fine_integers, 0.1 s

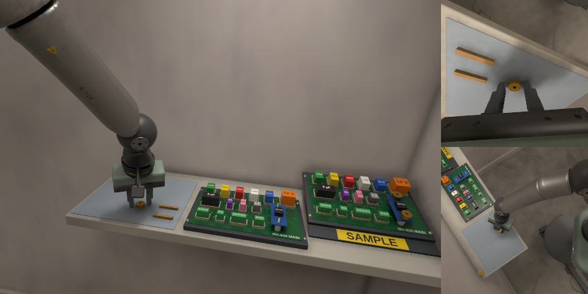R 531 56 21, 11 32 -94, -94 33 0, 31. Base. Camera 323 -486 401, 61 70 -37, 77 -63 6
53136,5550,2144,-16488,23199,2948,3077,0,0,0

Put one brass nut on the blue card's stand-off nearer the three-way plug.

53136,5550,2144,-16489,23194,2940,0,-3,0,0
